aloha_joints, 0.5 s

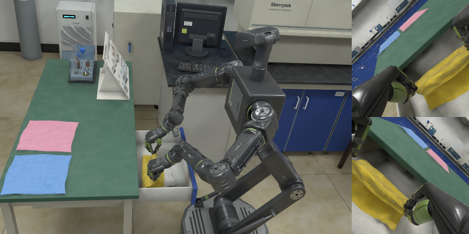R joints 53 35 -86 110 17 -73 78, 455 -80 744, 3 1 -100, 99 10 3, 0, tips 16 33 124, 23 45 124, 7 46 125, -10 43 56, -22 42 51. L joints 65 45 -98 115 21 -64 83, 459 133 764, 5 -1 -100, -99 13 -5, 0, tips 14 -42 124, 26 -46 124, 7 -47 126, -10 -43 56, -22 -42 51. Torso joints 383. Base. Camera 626 1366 1918, -16 -82 -55, -99 13 9
[1.136, 0.785, -1.707, 2.006, 0.369, -1.122, 1.441, 0.00, 0.014, -0.042, 0.124, 0.026, -0.046, 0.124, 0.007, -0.047, 0.126, -0.010, -0.043, 0.056, -0.022, -0.042, 0.051, 0.919, 0.610, -1.496, 1.919, 0.304, -1.268, 1.358, 0.00, 0.016, 0.033, 0.124, 0.023, 0.045, 0.124, 0.007, 0.046, 0.125, -0.010, 0.043, 0.056, -0.022, 0.042, 0.051, 0.383, 0.000, 0.000, 0.000]

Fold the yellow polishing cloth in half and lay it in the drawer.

[1.118, 0.795, -1.745, 2.019, 0.338, -1.115, 1.476, 0.00, 0.019, -0.070, 0.110, 0.018, -0.033, 0.118, 0.004, -0.033, 0.117, -0.010, -0.043, 0.056, -0.022, -0.042, 0.051, 0.897, 0.601, -1.505, 1.932, 0.294, -1.294, 1.369, 0.00, 0.018, 0.054, 0.116, 0.020, 0.037, 0.120, 0.004, 0.037, 0.119, -0.010, 0.043, 0.055, -0.021, 0.041, 0.051, 0.382, 0.000, 0.000, 0.000]
